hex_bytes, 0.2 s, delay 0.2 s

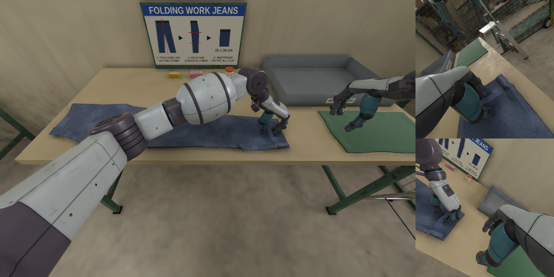R 441 341 390, 0 100 1, 1 -1 100, 56, tips 21 20 153, 30 96 155, 6 97 155. L 267 489 478, 2 100 1, -100 2 0, 27, tips 22 -35 153, 30 -82 154, 6 -84 155. Base. Head 0 49. Camera 1312, 0 75 66, 100 0 0

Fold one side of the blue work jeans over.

80080080080080080086880080080080080080080080080080A81A7F8800800800FF581D7027948008A37C78008547E6800800800800800
